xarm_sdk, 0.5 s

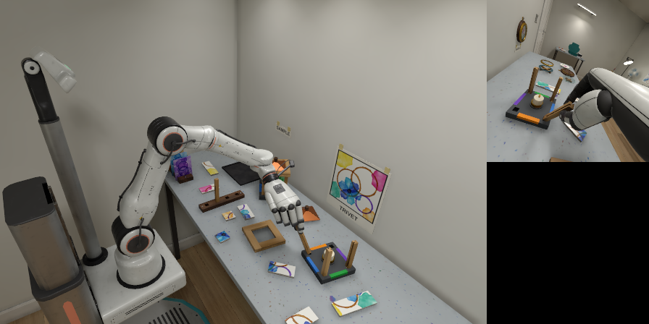R 576 -270 137, 10 -42 -90, -37 -86 35, 0, tips 22 53 176, 22 84 177, 9 64 89, -15 61 79, -31 60 72. Base. Camera -94 -799 903, 53 68 -51, 80 -60 2
arm.set_servo_cartesian([575.6, -270.0, 136.5, 158.6, -14.2, -18.0])
arm.set_gripper_position(0)
arm.move_thumb(22.0, 52.5, 176.0)
arm.move_index(22.4, 83.6, 177.4)
arm.move_middle(9.3, 63.9, 88.8)
arm.move_ring(-14.7, 60.9, 79.5)
arm.move_little(-31.4, 59.5, 72.3)
base.move(0.0, 0.0, 0.0)

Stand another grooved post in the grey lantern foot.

arm.set_servo_cartesian([582.2, -278.1, 137.7, 163.0, -9.8, -19.0])
arm.move_thumb(23.3, 70.6, 169.9)
arm.move_index(25.3, 65.9, 171.1)
arm.move_middle(9.2, 63.9, 88.7)
arm.move_ring(-15.1, 61.4, 79.1)
arm.move_little(-30.7, 59.5, 72.3)
